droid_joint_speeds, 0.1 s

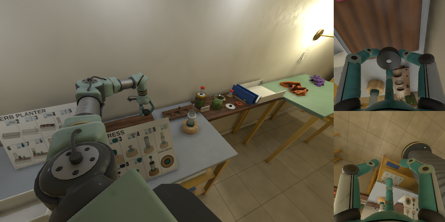R joints 123 -12 131 83 29 78 -44, 546 -349 299, 0 0 -100, -88 48 0, 55, tips 0 -36 147, 31 18 147, -31 18 147. L joints 80 75 -93 70 -116 92 51, 434 618 127, 0 0 -100, 12 99 0, 49, tips 0 31 146, 28 -16 146, -30 -17 146. Torso joints 486. Base. Head 44 40. Camera 86 62 672, 54 54 -65, 70 -71 0

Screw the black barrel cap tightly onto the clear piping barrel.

[0.01, 0.00, 0.00, 0.01, 0.00, 0.00, 0.00, 0.61, 0.000, 0.000, 0.000, 0.000, 0.000, 0.000, 0.000, 0.000, 0.000, 0.30, -0.32, 0.12, 0.20, -0.33, 0.56, 1.32, 0.76, 0.000, 0.000, 0.000, 0.000, 0.000, 0.000, 0.000, 0.000, 0.000, 0.000, 0.000, 0.000, 0.00, 0.00, 0.00]
